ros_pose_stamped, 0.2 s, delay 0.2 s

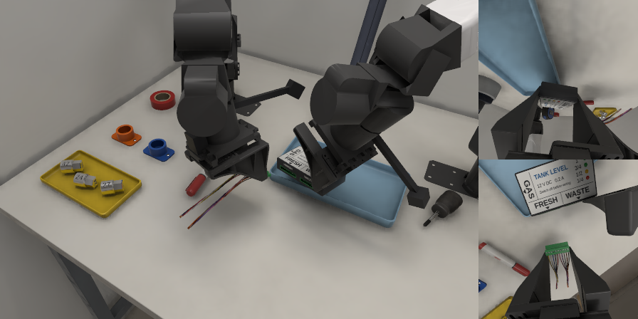R 331 -49 98, 2 24 -97, 41 88 23, 38. L 267 60 77, -14 -47 -87, 94 -35 4, 60. Camera 706 150 511, -63 -39 -68, -52 85 0
right_pose: {position: {x: 0.3310, y: -0.0494, z: 0.0982}, orientation: {x: -0.207, y: -0.971, z: -0.122, w: 0.016}}
right_gripper: {position: 0.0377}
left_pose: {position: {x: 0.2666, y: 0.0595, z: 0.0774}, orientation: {x: 0.796, y: 0.549, z: -0.198, w: 0.161}}
left_gripper: {position: 0.0599}

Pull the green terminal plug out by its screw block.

right_pose: {position: {x: 0.3182, y: -0.0667, z: 0.1089}, orientation: {x: -0.169, y: -0.978, z: -0.118, w: 0.016}}
right_gripper: {position: 0.0277}
left_pose: {position: {x: 0.3026, y: 0.0506, z: 0.0476}, orientation: {x: 0.690, y: 0.655, z: -0.217, w: 0.219}}
left_gripper: {position: 0.0499}
